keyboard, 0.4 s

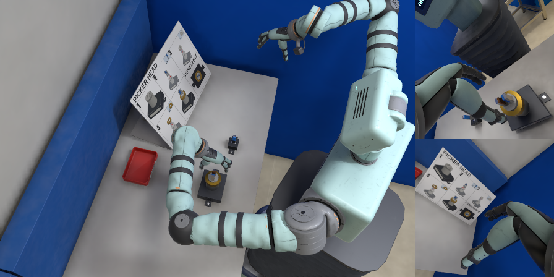R 241 974 875, 0 100 0, -83 0 56, 81, tips 13 -10 103, 18 89 104, 3 90 105. L 56 1219 566, 0 100 1, -100 0 5, 72, tips 13 3 104, 18 -82 105, 3 -82 105. Base. Camera 1397, 2 87 49, 100 -3 0

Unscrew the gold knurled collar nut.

L> f15 e31 x10 thumb 0 -3 0 index 0 2 0 middle 0 2 0
